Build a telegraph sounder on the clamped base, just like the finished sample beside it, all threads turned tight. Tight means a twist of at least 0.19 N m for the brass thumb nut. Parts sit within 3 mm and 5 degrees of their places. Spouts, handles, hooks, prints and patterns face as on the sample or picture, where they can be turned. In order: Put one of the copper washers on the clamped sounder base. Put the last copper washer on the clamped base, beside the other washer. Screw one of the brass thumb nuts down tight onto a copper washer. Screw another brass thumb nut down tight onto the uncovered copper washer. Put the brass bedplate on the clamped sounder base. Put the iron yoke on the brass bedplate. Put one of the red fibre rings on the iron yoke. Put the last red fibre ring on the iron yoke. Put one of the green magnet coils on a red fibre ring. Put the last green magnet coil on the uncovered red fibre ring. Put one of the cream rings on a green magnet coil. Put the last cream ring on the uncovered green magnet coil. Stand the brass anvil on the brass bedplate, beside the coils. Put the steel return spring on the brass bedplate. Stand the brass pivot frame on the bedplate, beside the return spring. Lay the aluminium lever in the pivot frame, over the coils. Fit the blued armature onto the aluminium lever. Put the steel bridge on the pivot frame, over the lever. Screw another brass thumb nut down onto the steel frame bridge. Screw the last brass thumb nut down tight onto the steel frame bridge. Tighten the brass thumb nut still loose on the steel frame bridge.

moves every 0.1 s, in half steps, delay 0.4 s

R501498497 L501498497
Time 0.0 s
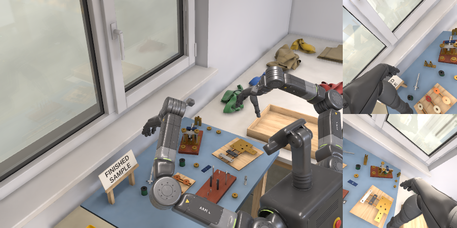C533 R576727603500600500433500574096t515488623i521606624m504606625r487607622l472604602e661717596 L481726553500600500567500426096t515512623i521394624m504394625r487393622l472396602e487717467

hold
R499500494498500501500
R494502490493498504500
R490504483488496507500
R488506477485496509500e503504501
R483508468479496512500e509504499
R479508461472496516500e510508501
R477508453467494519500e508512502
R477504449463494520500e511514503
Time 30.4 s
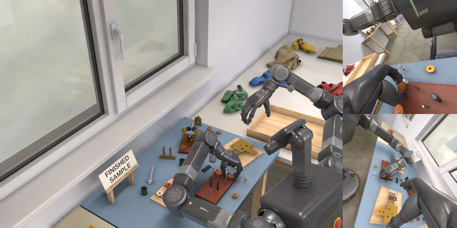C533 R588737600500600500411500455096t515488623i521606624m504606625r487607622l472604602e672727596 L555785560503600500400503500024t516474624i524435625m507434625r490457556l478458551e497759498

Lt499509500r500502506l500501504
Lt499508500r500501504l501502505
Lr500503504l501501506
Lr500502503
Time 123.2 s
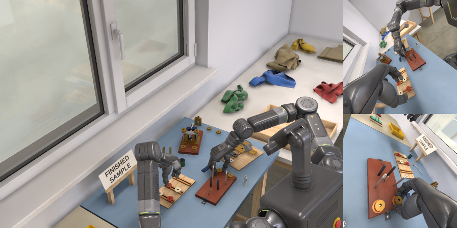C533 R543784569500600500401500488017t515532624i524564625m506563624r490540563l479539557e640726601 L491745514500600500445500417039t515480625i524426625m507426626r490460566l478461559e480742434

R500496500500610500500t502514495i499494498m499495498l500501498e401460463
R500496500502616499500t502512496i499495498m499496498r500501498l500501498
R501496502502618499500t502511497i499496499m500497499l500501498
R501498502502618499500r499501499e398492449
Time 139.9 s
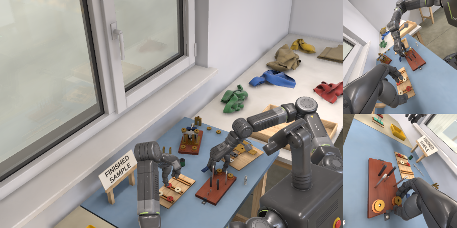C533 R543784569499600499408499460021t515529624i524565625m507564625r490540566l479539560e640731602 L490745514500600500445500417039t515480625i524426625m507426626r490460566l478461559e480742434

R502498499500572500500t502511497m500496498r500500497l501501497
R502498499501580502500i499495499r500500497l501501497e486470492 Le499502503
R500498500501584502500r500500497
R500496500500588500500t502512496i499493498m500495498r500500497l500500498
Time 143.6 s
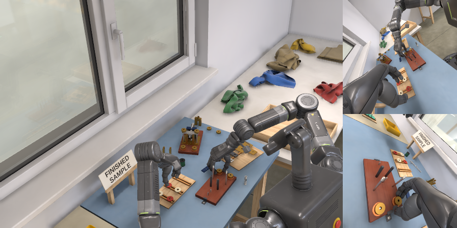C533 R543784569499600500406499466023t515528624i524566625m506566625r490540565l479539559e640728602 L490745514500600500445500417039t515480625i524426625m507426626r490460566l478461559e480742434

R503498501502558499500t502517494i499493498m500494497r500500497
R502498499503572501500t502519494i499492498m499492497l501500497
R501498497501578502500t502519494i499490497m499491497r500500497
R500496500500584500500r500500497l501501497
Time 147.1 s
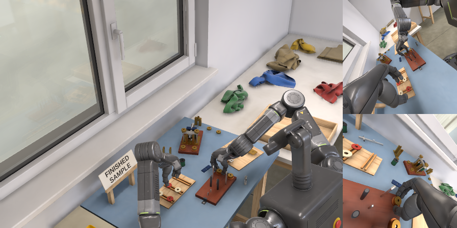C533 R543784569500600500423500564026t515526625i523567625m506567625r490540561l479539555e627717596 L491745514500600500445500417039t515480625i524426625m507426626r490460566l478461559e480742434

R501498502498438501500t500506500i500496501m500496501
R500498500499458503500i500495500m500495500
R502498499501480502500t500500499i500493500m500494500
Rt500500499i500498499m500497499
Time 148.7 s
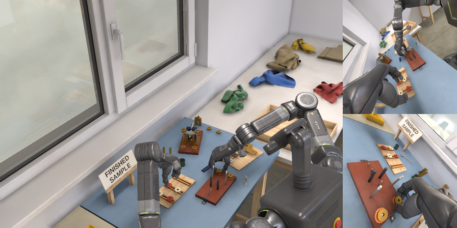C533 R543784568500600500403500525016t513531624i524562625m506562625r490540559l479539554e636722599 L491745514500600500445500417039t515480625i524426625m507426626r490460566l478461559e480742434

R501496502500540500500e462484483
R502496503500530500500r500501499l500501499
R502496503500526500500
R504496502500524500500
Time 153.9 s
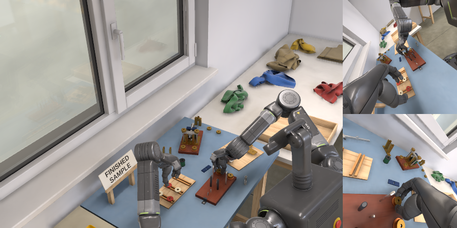C533 R543784568500600500461500592016t511530623i524561625m506561625r490540558l478540552e614713590 L490745514500600500445500417039t515480625i524426625m507426626r490460566l478461559e480742434

R503498501502524499500
R503498501500524500500
R504498500500524500500t513528488r499501499e479494484
R504498500500524500500
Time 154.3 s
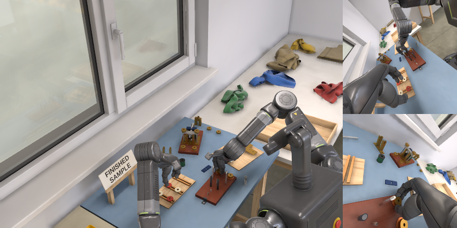C533 R543784569500600500479500598015t510530623i524560625m507561625r490542557l478542551e610713588 L490745514500600500445500417039t515480625i524426625m507426626r490460566l478461559e480742434

R504498500500516500500t515528489m498485493
R500496500i497486495m499487494r500501500
Rt514527489i497485494m500489495
hold
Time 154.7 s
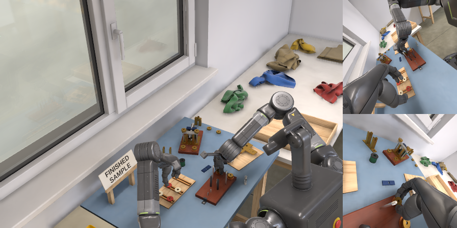C533 R543784569501600501494499600015t510531623i524561625m507560625r490542556l478542551e607712586 L490745514500600500445500417039t515480625i524426625m507426626r490460566l478461559e480742434

Rt511521493i498488496m499493497
Rt504507498i499496499m499497499
R497496499501498502500t500499500i500501500m499500500
Rt500499500i500501500m500501500
Rt501499500i500502500m500502500
R500498500498496501500t501499500i500503500m501502500
Rt502495500i500506500m501507500r500499501l500499501
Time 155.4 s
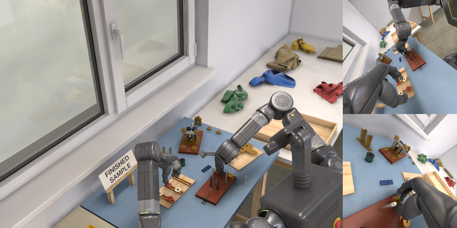C533 R544784569501600501497499600015t510530623i524562625m505559624r490543556l478542551e606712585 L491745514500600500445500417039t515480625i524426625m507426626r490460566l478461559e480742434

R502498499500494500500t504495501m501509500r500500503l501497503
Rt504497501r500499504l501498506
Rm500503500r500497505l501499504
Rt501501500r500497504
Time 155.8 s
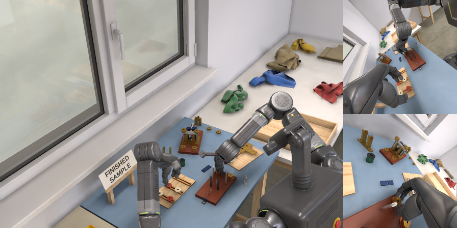C533 R543784569500600500495500600021t510527623i524565625m506562625r490543556l478542551e607712586 L490745514500600500445500417039t515480625i524426625m507426626r490460566l478461559e480742434

R503498501t501501500r500498504l500500502
Rr500500502
Rr500500502l500500502
Rm500499501l500500502
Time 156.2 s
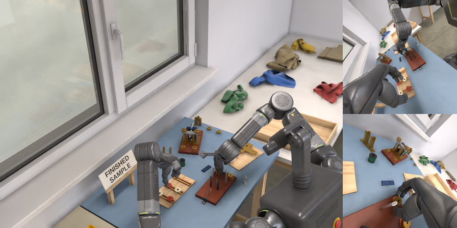C533 R543784569500600501493499600031t514524624i524569625m506570625r490540561l479540556e607712586 L490745514500600500445500417039t515480625i524426625m507426626r490460566l478461559e480742434

R503496501r500501502 L504496500
R503484498501498502500l501500501e504522514 L506482499e499506514
R503464498e506536522 L505464497501500502500e501504525
R504450500501500502500e506540522 L505450497e503496533
R504450500e504536514 L505450497e506490534
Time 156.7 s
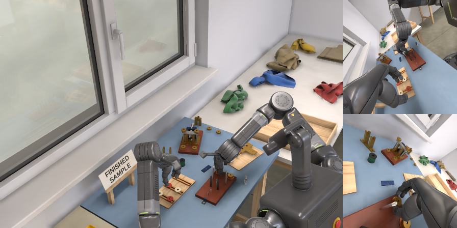C533 R543784569500600501493499600030t515524624i524569625m506569625r490539565l478540559e607712586 L490745514500600500445500417039t515480625i524426625m507426626r490460566l478461559e480742434

R503458498e501534506 L503456501e508484530
R500462500e501534502 L499460503e511480526
R501472502e501538497 L499472503e511484519
R501490502499500498500e501534497 L500488504e508500518
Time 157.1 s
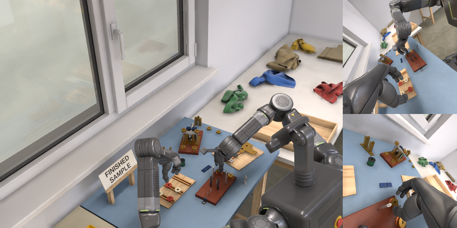C533 R543776569499600502492498600030t515524624i524569625m506569626r490540566l479540559e608719590 L491737513500600501445500416039t515480625i524426625m507426626r490460566l478461559e481741440

L502498503499500498500e504506514
L501502502
hold
hold
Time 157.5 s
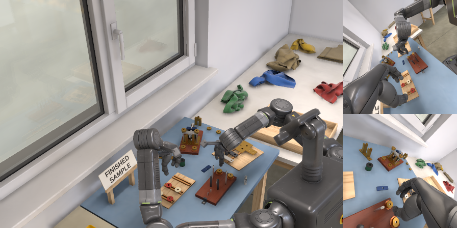C533 R543769569500600501492499600030t515524624i524569625m506569626r490540566l479540559e608726590 L491730514500600501445500417039t515480625i524426625m507426626r490460566l478461559e483738444

R509498504498502501500t500498500i500502500m500503500
R514500512498508501500t500492500i500508500m500508500e512488505
R523504526500514500500t500487500i500513500m500513500e517476506
R530506538503522501500t500484500i500516500m500516500e527470510
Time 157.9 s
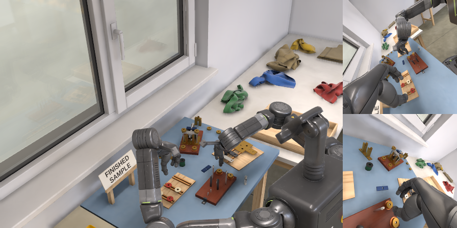C533 R543770569501600501492499600030t515524624i524569625m506569626r490540566l479540559e608727590 L490731514501600500445500417039t515480625i524426625m507426626r490460566l478461559e483739445

R540510551501528502500t500483500i500517500m500517500e536472514
R547510560500534500500t500482500i499513500m500517499e539462511
R551512567500538500500t500486500i499510500m500513499e541462510
R551510567500538500500i500507500e542460508
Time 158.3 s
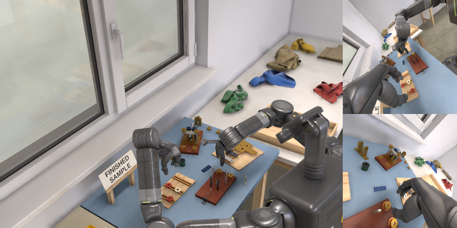C533 R546771572500600501499499600051t515515624i524580625m506580626r490540566l479540559e612723591 L490731514501600500445500417039t515480625i524426625m507426626r490460566l478461559e483739445

R554514568500538500500i500505500m500503500e541464506
R554512568500538500500e537466504
R553512566500538500500e531468500
R551512567500538500500e528482504
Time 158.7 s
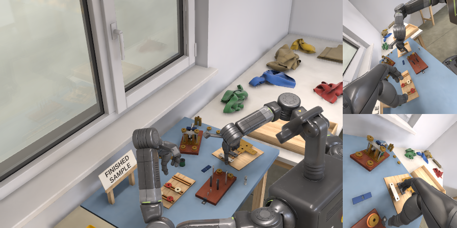C533 R556774587500600501527499596092t515493624i523599626m506600625r490540566l479540559e621715593 L490731514501600500445500417039t515480625i524426625m507426626r490460566l478461559e483739445

R551512567503538501500e527498507
R551516563502536499500e527514510
R542508554500530500500e521514508
R535506544500524500500e520510507 L503496498
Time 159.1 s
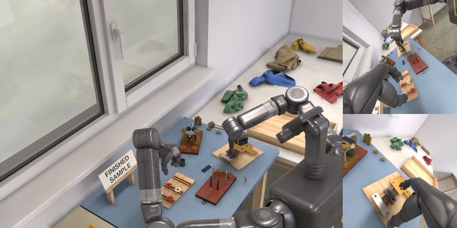C533 R566777600500600500550500587094t515492624i523601626m506601625r490540566l479540559e628709594 L490731514501600500445501417039t515480625i524426625m507426626r490460566l478461559e483739445

R526506529502518499500
R516502519502512499500
R507500508
hold
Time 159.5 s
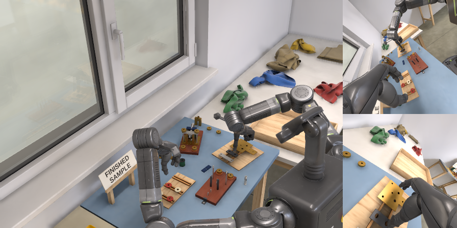C533 R575780612500600501569499572094t515492624i523601626m506601625r490540566l479540559e633712596 L491731514501600500445500417039t515480625i524426625m507426626r490460566l478461559e483739445

hold
hold
hold
hold
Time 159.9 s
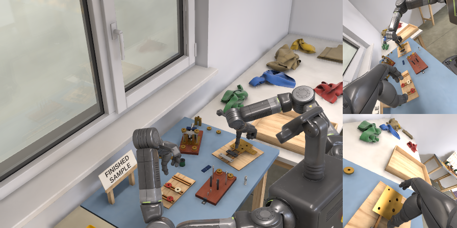C533 R578781616501600501574499567094t515492624i523601626m506601625r490540566l479540559e634712596 L491731514501600500445500417039t515480625i524426625m507426626r490460566l478461559e483739445

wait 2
R499506498
R499518498498500501500
R499526498
R500526500
R500522500
R502514499
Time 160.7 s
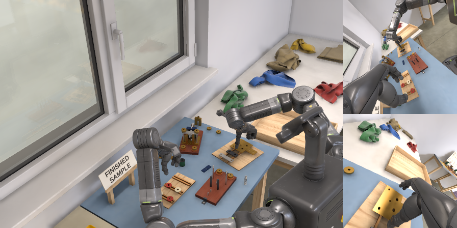C533 R577782615501600501574499567094t515492624i523601626m506601625r490540566l479540559e633713596 L491731514501600500445500417039t515480625i524426625m507426626r490460566l478461559e483739445

R502506499
R503502498
hold
hold
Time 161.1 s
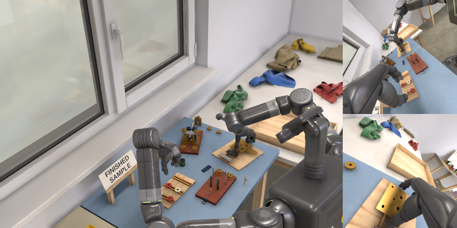C533 R577787616501600500574499567094t515492624i523601626m506601625r490540566l479540559e633716597 L491731514501600500445500417039t515480625i524426625m507426626r490460566l478461559e483739445

hold
Rt500502500i500498500m500497500
Rt500504500i500496500m500495500
Rt500505500i500496500m500495500
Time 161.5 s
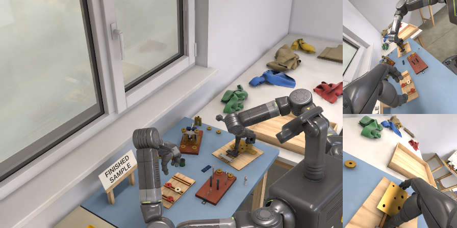C533 R577788615500600500574499567094t515492624i523601626m506601625r490540566l479540559e633716597 L491731514501600500445500417039t515480625i524426625m507426626r490460566l478461559e483739445

Rt500505500i500496500m500495500
Rt500505500i500496500m500495500
Rt500503500i500496500m500500501
Rt500505501i501500500m500498500
Rt500511502i500498501m500495500r500500497l500500498
Rt501516502i500494501m500492500
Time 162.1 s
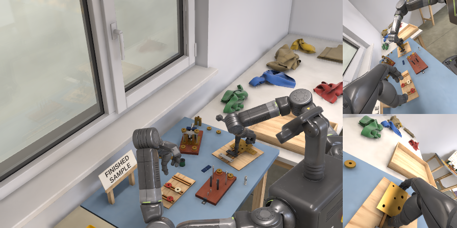C533 R577788616500600500574499567084t515497624i523595625m506596626r490540566l479540559e633716597 L491731514501600500445500417039t515480625i524426625m507426626r490460566l478461559e483739445

Rr500500497l500500497
Rm500491500r500500497
Rr500500497l501501498
Ri499494501r500500497l501501498
hold
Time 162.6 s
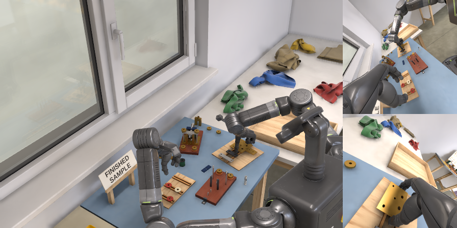C533 R577788615500600500574500567082t515499625i524595626m506596625r490540563l479540557e633716597 L491731514501600500445500417039t515480625i524426625m507426626r490460566l478461559e483739445

Rr500501497l500500498
hold
R500492500r500501497l500500498
R502482499
R501464497500496500500
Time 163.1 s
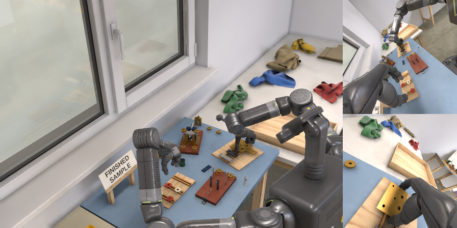C533 R577788615500600500574500567082t515499625i523595626m506596626r490541559l479541554e633716597 L491731514501600500445500417039t515480625i524426625m507426626r490460566l478461559e483739445

R499454494500492500500t500514501i500493501r499501499l500501499
R496454489501482502500e509472495
R494464485500472500500e510476497
R493474484500464500500e514480496
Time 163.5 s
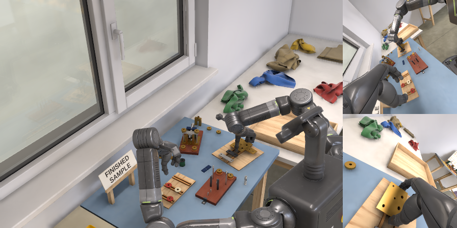C533 R577785615501600500574500568081t515499625i523595626m506595626r490541557l479541552e633715597 L490731514501600500445500417039t515480625i524426625m507426626r490460566l478461559e483739445

R492484482500462500500
R492488482500460500500
R490490480500460500500
R490490480500462500500
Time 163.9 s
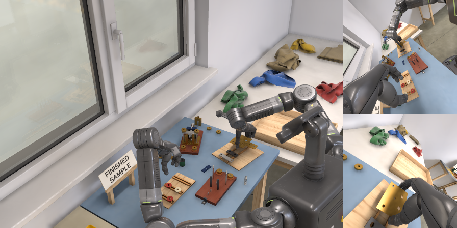C533 R575778613500600500560500580081t515499625i524595626m506595626r490542556l478542551e636710596 L491731514501600500445500417039t515480625i524426625m507426626r490460566l478461559e483739445

R490490480501462502500
R490490480501460502500e521494499
R490492480500460500500e521492499
R492492482500462500500e521494499
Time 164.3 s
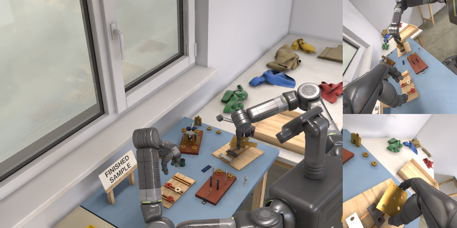C533 R573776609501600500535499594081t515499625i524595626m506595626r490542556l478542551e640708596 L491731514501600500445500417039t515480625i524426625m507426626r490460566l478461559e483739445

R492490482498462501500e523498500
R493492481498462501500e523502500
R490490480500460500500e523500500
R490492480500462500500e521498499
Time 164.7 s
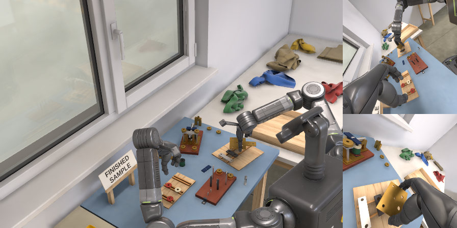C533 R570774605500600501507499600081t515499625i524595626m506595626r490542556l478542551e644707596 L491730514501600500445501417039t515480625i524426625m507426626r490460566l478461559e483739445

R490490480501462502500
R492490479500462500500
R492492482500460500500
R490492480498460501500
